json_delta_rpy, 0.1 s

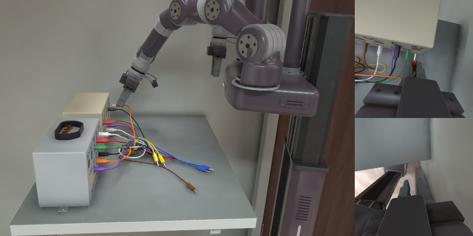R 198 -311 233, 4 2 -100, 30 -96 -1, 25. L 560 -105 127, 44 12 -89, 27 -96 0, 12. Base. Camera 131 1083 524, 15 -93 -34, -98 -17 4

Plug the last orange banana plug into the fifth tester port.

{"left": {"position": {"x": 2.8, "y": 0.4, "z": 0.2}, "grip": 0.00}}
